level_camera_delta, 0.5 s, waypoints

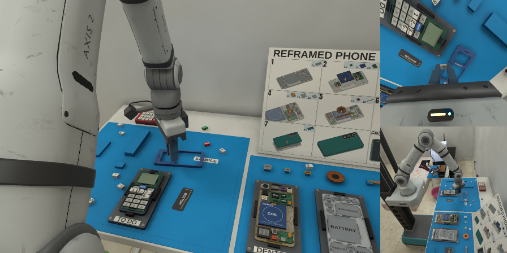R -72 457 585, 0 100 1, -37 -1 93, 16. Camera 518, -3 54 84, 100 6 0

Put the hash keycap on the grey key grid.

R452501401499406499497
